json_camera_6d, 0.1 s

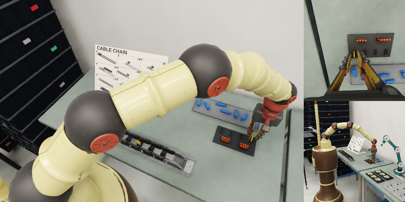R 452 150 848, 7 65 76, -90 -29 33, 22. Base. Camera 824, -8 -66 -75
{"arm": {"position": [0.452, 0.150, 0.848], "rotation": [-0.438, 0.702, -0.561, -0.896, -0.292, 0.333], "gripper": 0.022}, "base": [0.000, 0.000, 0.000]}

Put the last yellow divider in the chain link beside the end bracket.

{"arm": {"position": [0.453, 0.156, 0.855], "rotation": [-0.438, 0.703, -0.560, -0.896, -0.293, 0.334], "gripper": 0.022}, "base": [0.000, 0.000, 0.000]}
